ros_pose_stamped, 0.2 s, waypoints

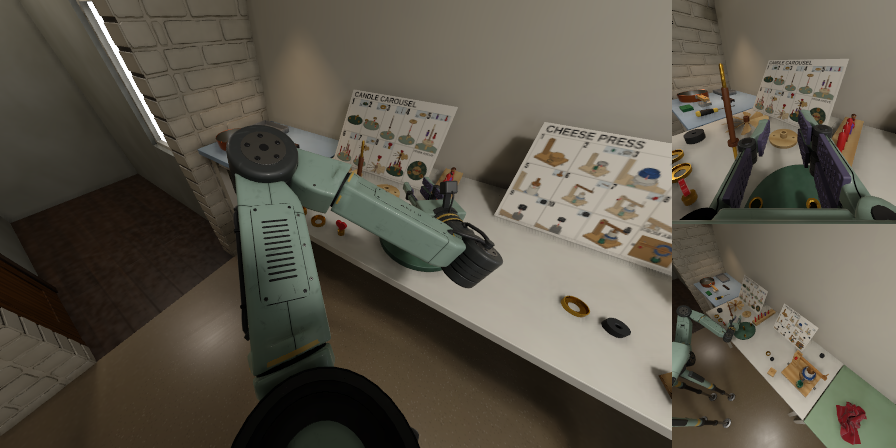R 688 -259 179, 100 -3 -9, -3 -100 -1, 36. Base. Head -6 43. Camera 239 -8 502, 72 -7 -69, -10 -99 0
pose: {position: {x: 0.6882, y: -0.2593, z: 0.1787}, orientation: {x: 0.739, y: -0.014, z: 0.673, w: 0.009}}
gripper: {position: 0.0358}
base: {forward: 0.0000, left: 0.0000, turn_left: 0.000}
head: {pan: -0.101, tilt: 0.757}

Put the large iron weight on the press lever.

pose: {position: {x: 0.6885, y: -0.2599, z: 0.1789}, orientation: {x: 0.736, y: -0.012, z: 0.676, w: 0.008}}
base: {forward: 0.0065, left: 0.0245, turn_left: 0.124}
